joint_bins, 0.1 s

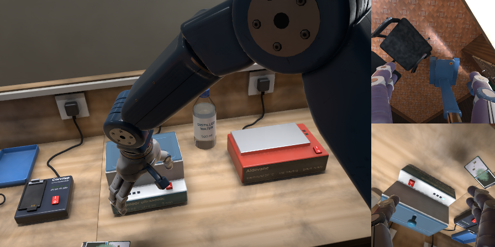R joints 147 1 101 -27 -33 -59, 604 -284 119, 25 -24 -94, 21 96 -19, 122, tips 0 -70 145, 12 69 146, -12 69 147. L joints 161 0 85 0 -75 90, 547 225 290, 0 0 -100, 0 -100 0, 126, tips 0 75 145, 12 -74 147, -12 -74 147. Torso joints 778. Camera 202 72 623, 51 -65 -56, -81 -59 -6

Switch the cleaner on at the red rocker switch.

136 124 130 136 123 123 255 128 128 128 128 129 128 128 128 128 128 128 128 128 128 128 255 128 128 128 128 128 128 128 128 128 128
